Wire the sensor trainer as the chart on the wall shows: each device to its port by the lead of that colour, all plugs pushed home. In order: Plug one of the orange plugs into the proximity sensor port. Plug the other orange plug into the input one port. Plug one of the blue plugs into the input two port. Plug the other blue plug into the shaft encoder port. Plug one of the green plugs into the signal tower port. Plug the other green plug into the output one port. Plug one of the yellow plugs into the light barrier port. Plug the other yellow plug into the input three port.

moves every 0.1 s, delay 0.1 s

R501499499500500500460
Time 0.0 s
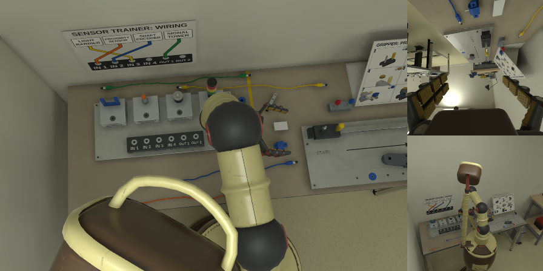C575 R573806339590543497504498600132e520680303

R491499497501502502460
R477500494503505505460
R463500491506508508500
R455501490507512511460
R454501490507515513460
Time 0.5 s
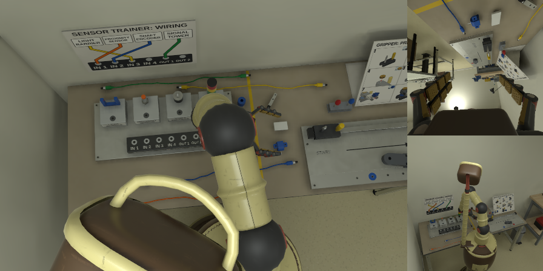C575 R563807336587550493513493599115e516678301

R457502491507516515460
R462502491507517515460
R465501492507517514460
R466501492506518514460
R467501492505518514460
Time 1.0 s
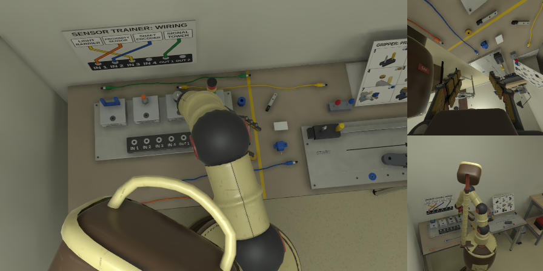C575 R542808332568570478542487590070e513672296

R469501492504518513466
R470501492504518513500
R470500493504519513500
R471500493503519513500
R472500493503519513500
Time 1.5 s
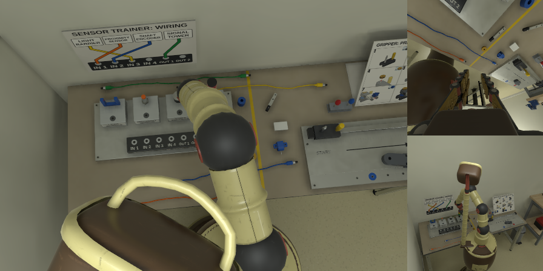C575 R525809329542584467570493571031e516667293

R472500493502520513500
R472500493501520512500
R472501494501520512500
R473500494501520512500
R473500493500520511500
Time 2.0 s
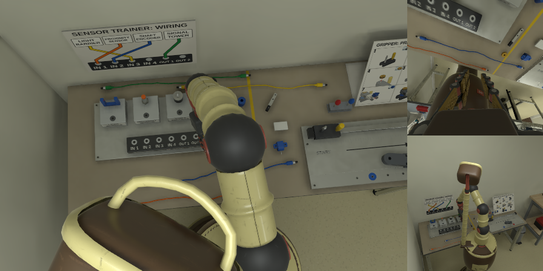C575 R510810326512591460589508544031e519665292

R473500492499520511500
R473500493498521511500
R473500494498521511500
R472500494498521510500
R472499493497521509500
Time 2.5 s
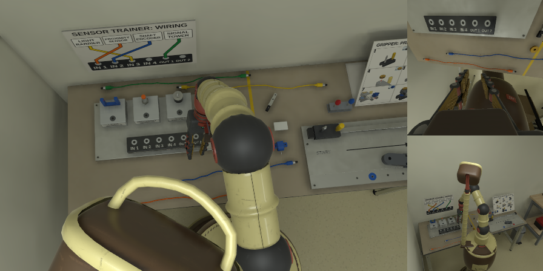C575 R496811324481590460596525511031e523665291

R472499493497521509500
R471500493496521509500
R471500493496521509500
R470500493495521508500
R470500492495521507500
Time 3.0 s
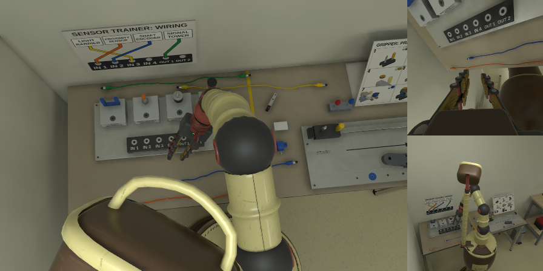C575 R481812321456583466589537475031e524666291

R469500490494521506500
R468501489494521506500
R467502487493521505500
R467503485492521504500
R466505482492521503500
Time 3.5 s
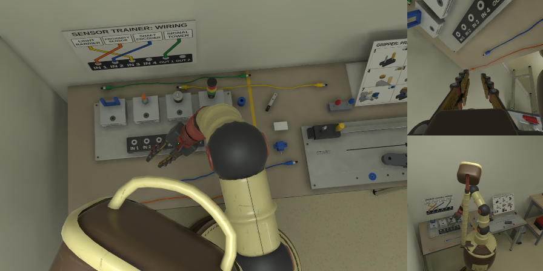C575 R464813316438575476571539441031e521668289

R464506479492521502500
R463508476492520501500
R462510471491520500500
R459512467491520498500
R457513464492519497500
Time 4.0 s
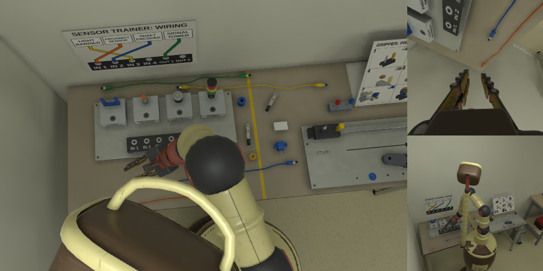C575 R445818305431571488544529415031e511670283

R455515461493517497500
R455518461494516496500
R455523464495514496500
R457529468495513496500
R462537477496512496500
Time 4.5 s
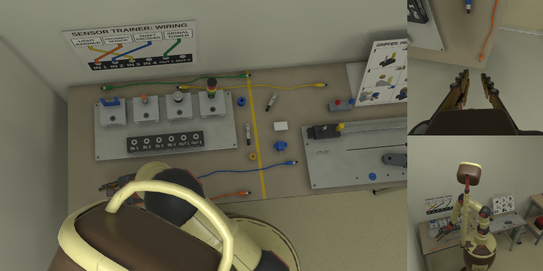C575 R421828287435576498520516403031e493676269

R469544486497510496500
R477543494498507497500
R486537498
R493523500
hold
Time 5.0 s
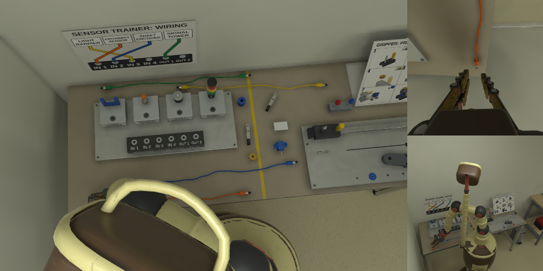C575 R407849283439579503509510401031e476693266

R500499500
R501498499
hold
hold
hold
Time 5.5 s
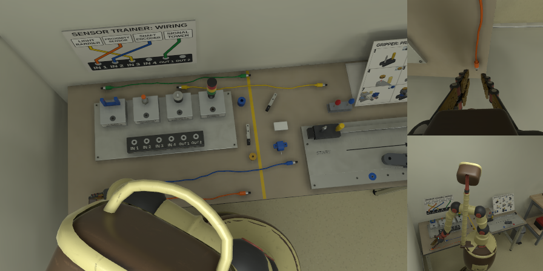C575 R407850283439579503509510401031e475695267

R501498498
hold
hold
hold
hold
R500501499
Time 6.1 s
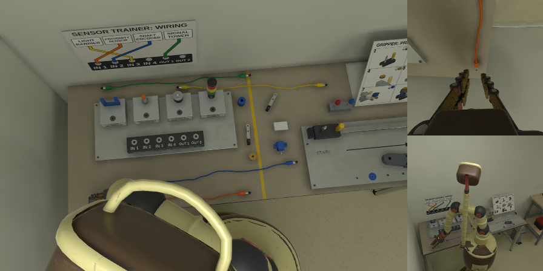C575 R407850283439579503509510401031e475695267

R499503499
R499504499
R498504499
R499504499
R500504498
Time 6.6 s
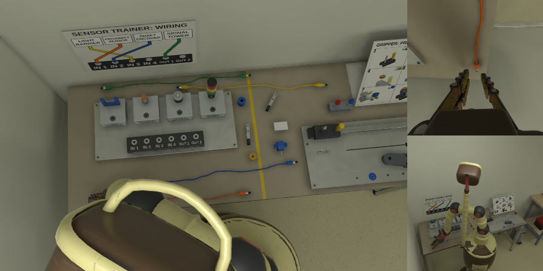C575 R406853283439579503509510401031e473697267

R500504498
R499504498
R498504499
R499504499
R499505499
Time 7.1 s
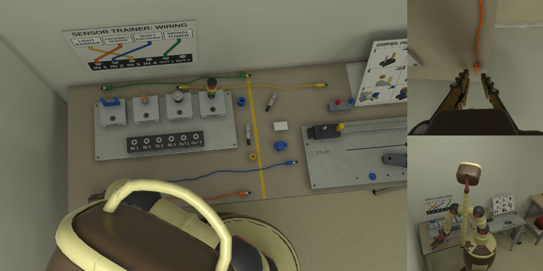C575 R405856283439579503509510401031e472700267

R499505499
R499504499
R500503499
R500503498
R500504498
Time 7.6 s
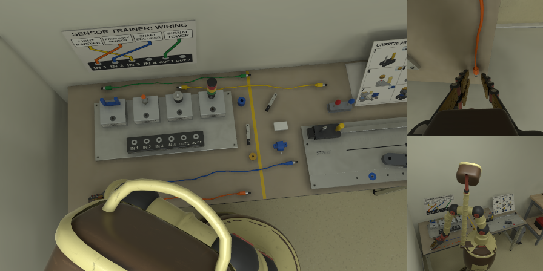C575 R405859283439579503509510401031e471703268

R501504499
R501504499
R500503499
R500503499
R501504499500499500500
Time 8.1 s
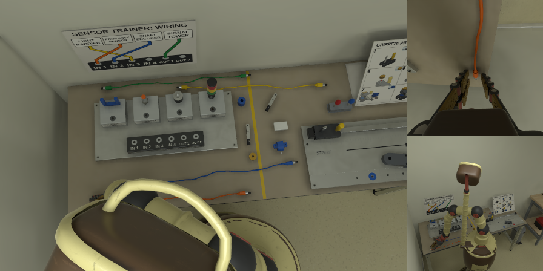C575 R405862283439579503509510401031e470706268

R502504498
R501504498
R501498499
hold
hold
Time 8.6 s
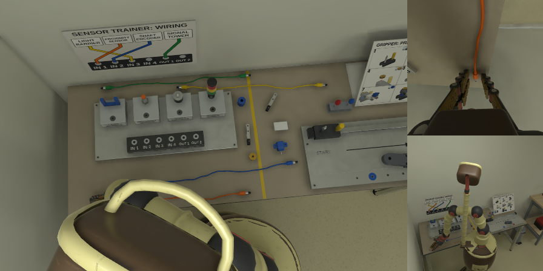C575 R405862283439579502510511401031e469707269

hold
hold
hold
R501499498
hold
hold
R501499498500500500468
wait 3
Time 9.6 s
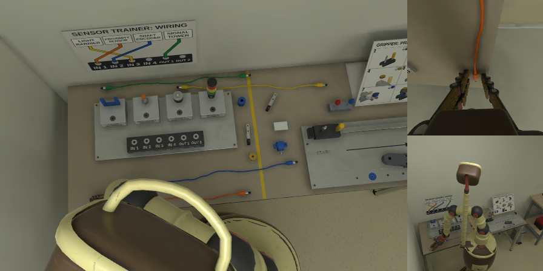C575 R405862283439579502510511401031e469707269

hold
hold
hold
hold
hold
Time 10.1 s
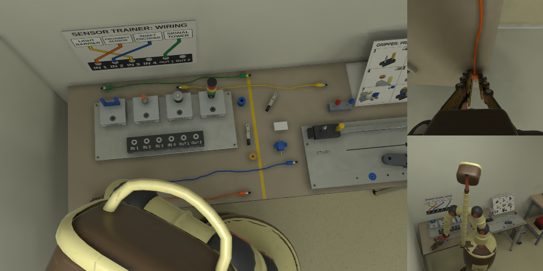C575 R405862283439579502510511401014e469707269

hold
hold
hold
R500492499
R500480499
R502465502502498498500
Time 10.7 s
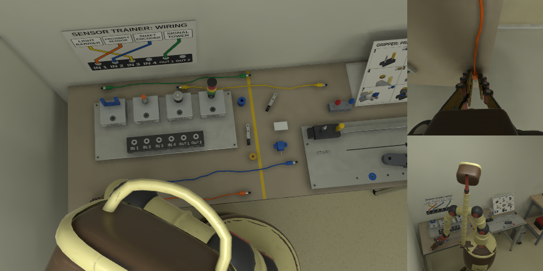C575 R405862282439579502510510401013e470706269

R507455505506495494500
R512453508509492491500
R517457511511490489500
R521463515511489488500
R523469517512489487500
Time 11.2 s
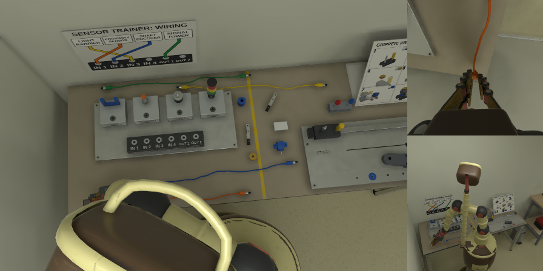C575 R410842285447585506521519404013e478686263

R524473518512490487500
R525476518512490488500
R525478517512490488500
R524479517512489488500
R523480517512489487500
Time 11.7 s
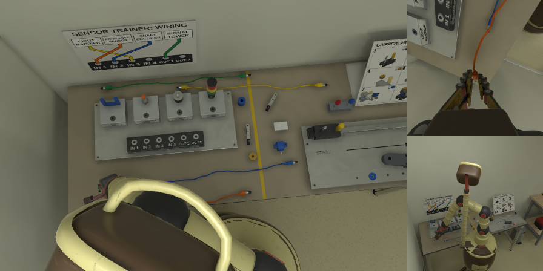C575 R422830295463592515543531415013e487673260

R523481519512490487500
R521483521512490487500
R520485522512489488500
R518487524513489488500
R518489526513490488500e503504499
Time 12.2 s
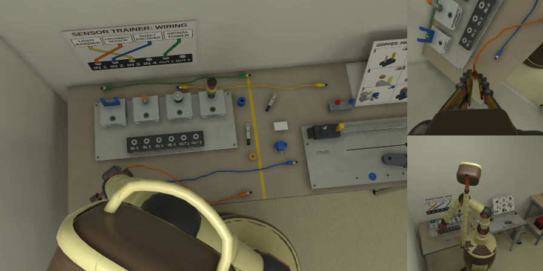C575 R432821305479593529564535432013e492666258

R516490528513490488500
R514492529512490487500
R512495530512490487500
R511498531512489488500
R510499532513489488500
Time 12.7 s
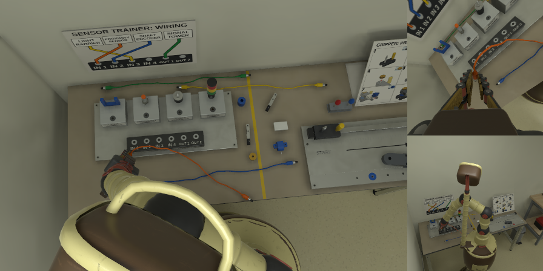C575 R440818319492589545582531453013e492668258

R509500533513489488500
R508500534513489488500
R508501535513489489500
R508503536513490489500
R509505537512490488500
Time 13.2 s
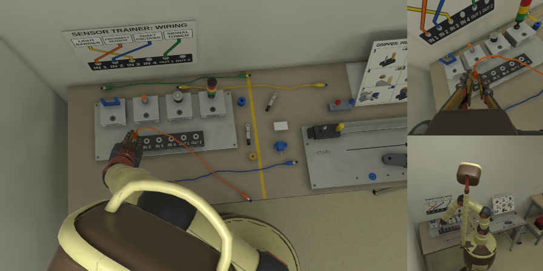C575 R444819337499579562595521475013e489675263

R509509538512489488500
R507515540513489488500
R506524536511490490500
R503534529508493493500
R502536520505495496500
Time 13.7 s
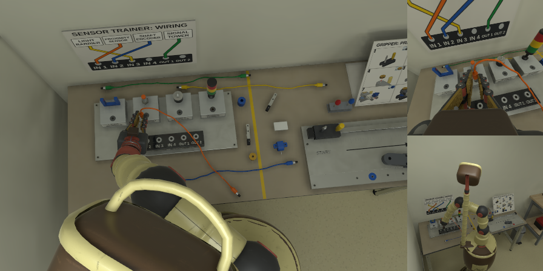C575 R448826357502565576600503495013e484689274

R501532510
R501520503
R501508499
hold
hold
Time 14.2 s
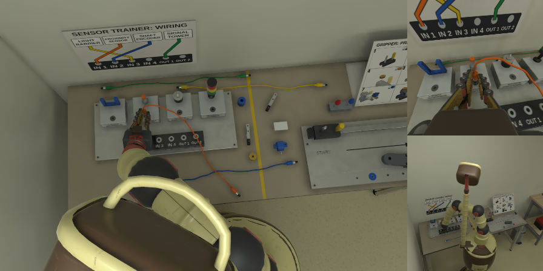C575 R448840363501562579600500499013e480702280

hold
R501499500501500500500
R500501499
R500503499
R500504499
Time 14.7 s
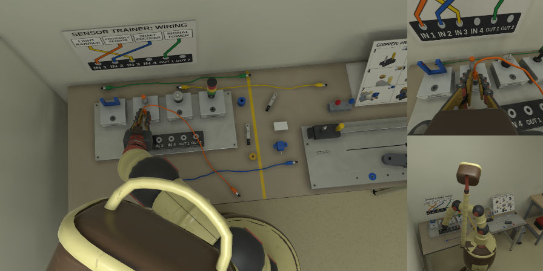C575 R448841363501561579600500499013e480703280

R501504499
R501504499501500500500
R501503499
R500504499
R500503499
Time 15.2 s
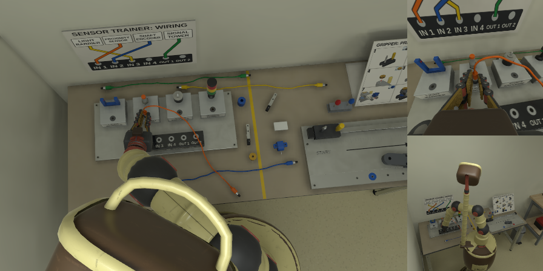C575 R448844363501560580600500499013e479706281

R501504498
R501505498
R502507498
R502507498
R503508498
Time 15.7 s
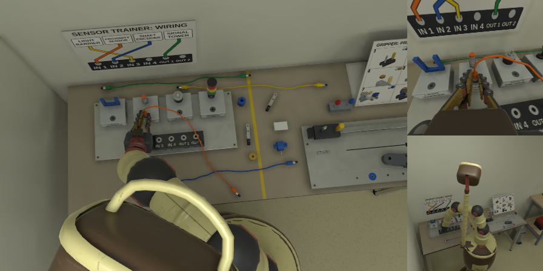C575 R448845363501559581600500499013e478708281

R503510497
R503511497
R503510496
R504513496
R500498499500500500500
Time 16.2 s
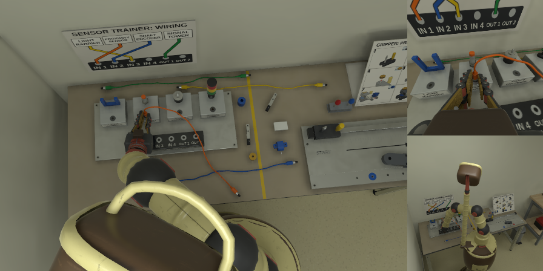C575 R448847363501558581600500499013e477710282

R501498499
hold
hold
hold
hold
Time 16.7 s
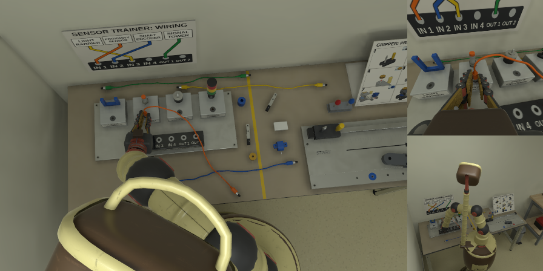C575 R448847363501558581600500499013e477710281

R501502498
R502505497
R502503498
R501501498
hold
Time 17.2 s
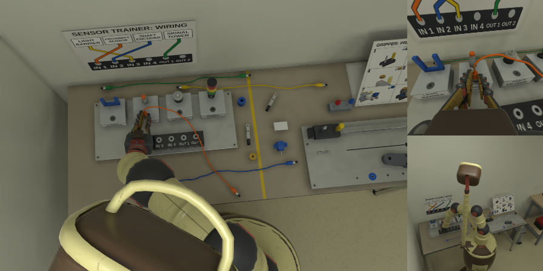C575 R448847363501557582600500499013e477711281

hold
R501498499500500500500
hold
hold
hold
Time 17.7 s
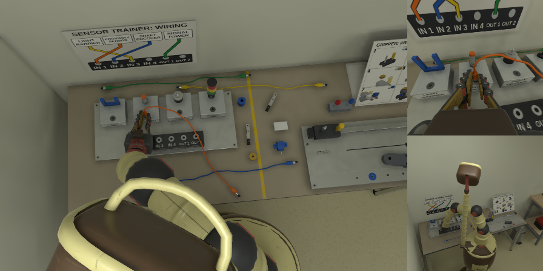C575 R448847363501557582600500498013e477710281

hold
hold
hold
hold
R501498498500500500518
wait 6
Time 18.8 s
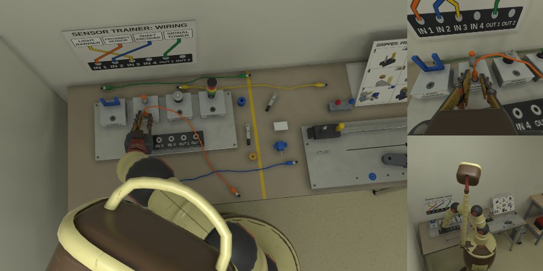C575 R448847363501558582600500498028e477710281

hold
R501496497
R500488489
R500478479499500500500
R500468469
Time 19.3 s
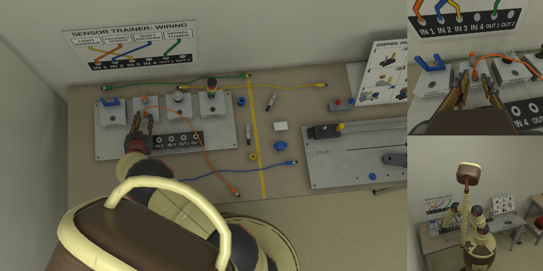C575 R448844361501558582600500499031e477708280

R501463463500500500500
R500461459
R502461458500500500500
R507464459497497500500
R514469461494494500500
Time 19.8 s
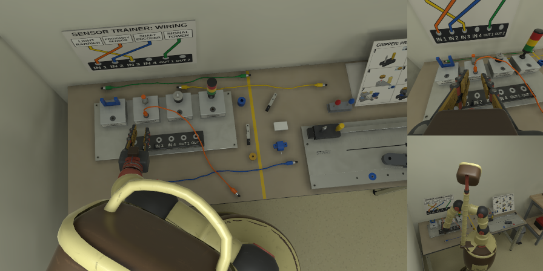C575 R448826341500558581600501500031e481691266

R525478466489491499500
R533487471486489499500
R539496477483490499500
R542503481482492499500
R542507485481493499500e537485501
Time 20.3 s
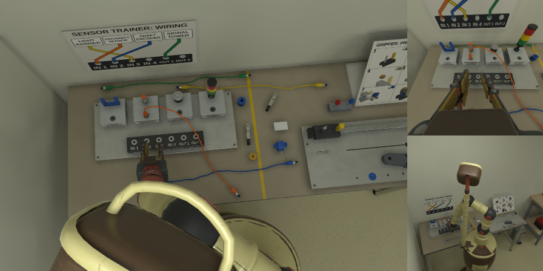C575 R463819326487575565599502517031e500672257

R543510486481494498500e533490502
R542509487481494497500e528492505
R542508487481494497500e522493509
R541508487482494497500
R540508487482493496500
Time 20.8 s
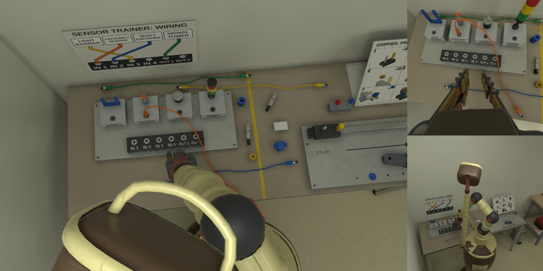C575 R484824320484592536596506528031e518667257

R538508488482492495500
R536509490483492494500
R535510490483492493500
R534509489484491492500e497498551
R533508489485490491500
